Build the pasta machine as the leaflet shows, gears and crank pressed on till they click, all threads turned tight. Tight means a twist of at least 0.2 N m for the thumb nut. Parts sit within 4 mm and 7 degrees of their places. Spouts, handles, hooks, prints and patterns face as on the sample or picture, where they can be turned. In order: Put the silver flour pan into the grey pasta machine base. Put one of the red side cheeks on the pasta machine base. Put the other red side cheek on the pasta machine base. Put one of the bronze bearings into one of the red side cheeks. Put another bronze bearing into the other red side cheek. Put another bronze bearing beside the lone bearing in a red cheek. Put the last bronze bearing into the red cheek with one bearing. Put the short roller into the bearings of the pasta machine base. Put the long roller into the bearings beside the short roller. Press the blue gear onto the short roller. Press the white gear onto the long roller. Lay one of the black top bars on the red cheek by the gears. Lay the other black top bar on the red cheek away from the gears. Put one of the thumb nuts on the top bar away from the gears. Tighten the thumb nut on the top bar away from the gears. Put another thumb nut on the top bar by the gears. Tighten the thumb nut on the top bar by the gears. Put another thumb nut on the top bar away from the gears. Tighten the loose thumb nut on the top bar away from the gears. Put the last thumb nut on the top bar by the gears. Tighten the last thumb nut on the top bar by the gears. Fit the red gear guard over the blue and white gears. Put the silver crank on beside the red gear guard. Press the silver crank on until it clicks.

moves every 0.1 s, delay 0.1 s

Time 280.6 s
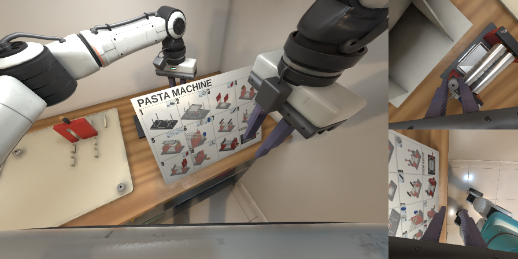C552 R536572291500600500533500406037e610504279 L487600358500600500405500532024e434537304

hold
hold
hold
L500501501500500500510
hold
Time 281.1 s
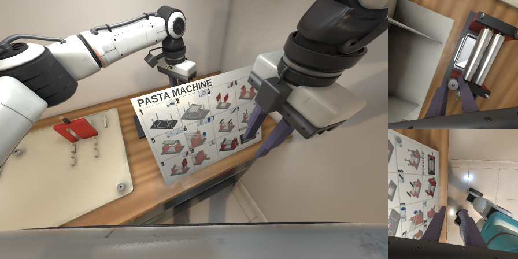C552 R536572291500600500533500406037e610504279 L487600358500600500417500556024e434538304

hold
hold
L500500499500487500500
L500500499500465500500
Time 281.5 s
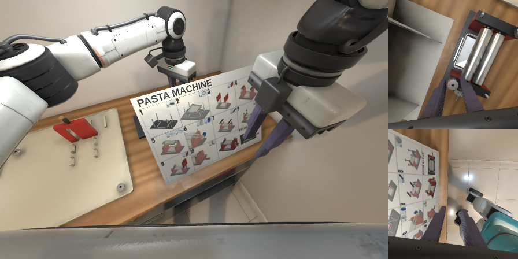C552 R536572291500600500533500406037e610504279 L487601358500600500416500554034e435538304

L500500500500451500500e500498500
L500500500500446500500
L500499500500445500500
L500500500500446500500
